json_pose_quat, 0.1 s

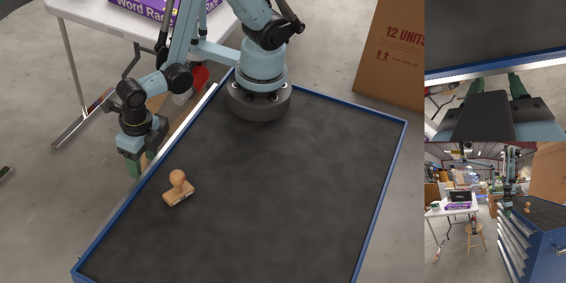R 282 -158 66, 0 2 -100, 100 0 0, 54. Camera 831 297 894, -61 -31 -73, -46 89 1
{"arm": {"position": [0.282, -0.158, 0.066], "rotation": [0.007, -0.707, -0.707, -0.007], "gripper": 0.054}}

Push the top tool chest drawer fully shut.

{"arm": {"position": [0.282, -0.167, 0.074], "rotation": [0.014, -0.707, -0.707, -0.014], "gripper": 0.094}}
